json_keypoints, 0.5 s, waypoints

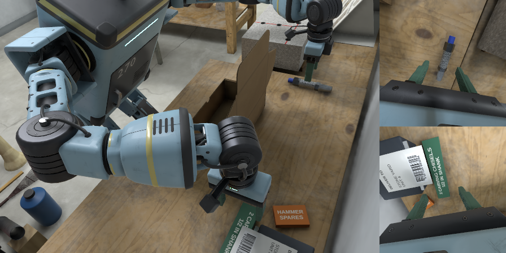R 605 -322 94, 1 1 -100, -100 1 -1, 75. L 633 249 72, -1 -1 -100, 3 100 -1, 66. Base. Camera 726 -612 658, -42 58 -70, 87 47 -14
{"right": {"points": [604.7, -323.8, 214.1, 653.0, -322.8, 94.4, 557.9, -321.4, 93.8]}, "left": {"points": [633.6, 250.1, 191.8, 634.0, 292.0, 71.5, 631.4, 206.4, 72.2]}, "base": [0.0, 0.0, 0.000]}

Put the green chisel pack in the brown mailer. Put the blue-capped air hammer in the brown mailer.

{"right": {"points": [612.1, -312.0, 149.6, 653.0, -312.1, 30.1, 573.8, -310.3, 29.2]}, "left": {"points": [638.1, 254.1, 135.1, 638.7, 285.1, 14.8, 635.7, 221.5, 15.3]}, "base": [0.1, 0.0, 0.000]}
